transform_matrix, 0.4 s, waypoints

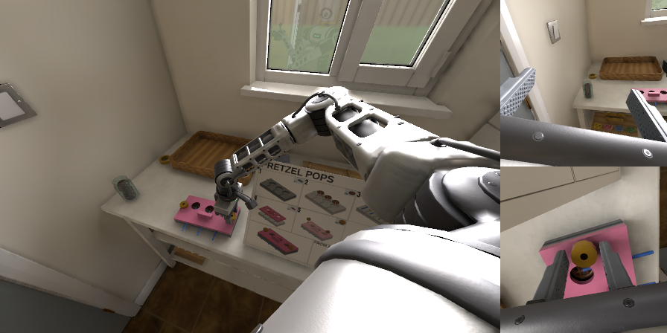R 408 -187 54, 0 0 -100, -56 83 0, 38. L 339 423 423, 77 -63 -7, -61 -71 -35, 110. Base. Head -36 42. Camera 108 -49 579, 60 -44 -67, -59 -81 0
right matrix: -0.830 -0.558 0.003 0.408 -0.558 0.830 -0.002 -0.187 -0.001 -0.003 -1.000 0.054; gripper: 0.038
left matrix: -0.173 -0.611 0.772 0.339 -0.315 -0.709 -0.631 0.423 0.933 -0.352 -0.070 0.423; gripper: 0.110
base: 0.000 0.000 0.000
head: -0.630 0.733

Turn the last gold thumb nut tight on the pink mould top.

right gripper: 0.020
